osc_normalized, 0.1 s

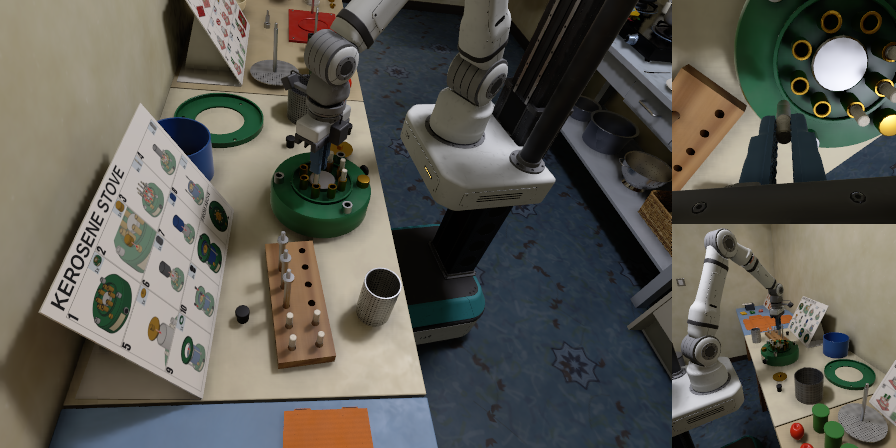R 492 211 170, 0 1 -100, -74 -67 0, 10. Base. Camera 683 846 722, -25 -63 -73, -96 23 13

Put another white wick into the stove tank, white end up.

[-0.027, -0.137, 0.019, 0.014, 0.005, -0.024, 1.00, 0.000, 0.000, 0.000]
